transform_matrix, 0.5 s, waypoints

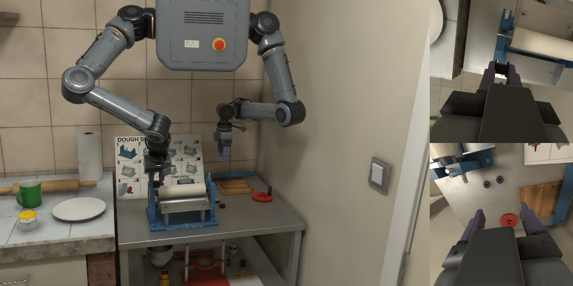R 159 -133 215, 0 0 -100, 99 13 0, 72. L -77 165 196, 38 6 -92, 17 -99 0, 27. Base. Camera -1437 147 761, 95 -14 -29, -14 -99 4
right matrix: -0.131 0.991 -0.001 0.159 0.991 0.131 -0.002 -0.133 -0.002 -0.001 -1.000 0.215; gripper: 0.072
left matrix: 0.908 0.167 0.385 -0.077 0.154 -0.986 0.064 0.165 0.390 0.001 -0.921 0.196; gripper: 0.027
base: 0.000 0.000 0.000

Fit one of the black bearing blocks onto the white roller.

right matrix: -0.131 0.991 0.002 0.212 0.991 0.131 -0.005 -0.207 -0.005 0.002 -1.000 0.205
left matrix: 0.913 0.133 0.385 -0.007 0.122 -0.991 0.051 0.185 0.388 0.001 -0.922 0.182; gripper: 0.000
